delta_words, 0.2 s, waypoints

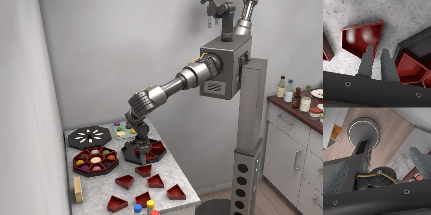R 312 398 2087, 0 100 0, 48 0 88, 110. L -136 1015 1509, 0 100 0, -30 0 95, 15. Base. Camera 1936, -1 42 91, 100 3 0

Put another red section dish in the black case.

R right 0 L near 1 tipaway 0 B500500500
